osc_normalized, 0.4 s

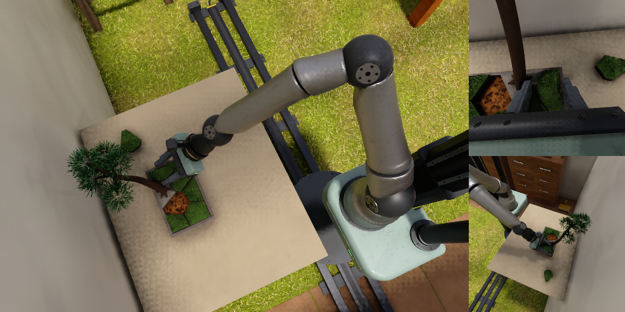R 547 -305 74, 77 1 -64, 1 -100 0, 49. Base. Camera 454 -30 1041, -10 -24 -97, -91 41 0

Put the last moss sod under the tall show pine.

[-0.028, -0.007, 0.069, 0.000, 0.000, -0.014, 0.11, 0.000, 0.000, 0.000]
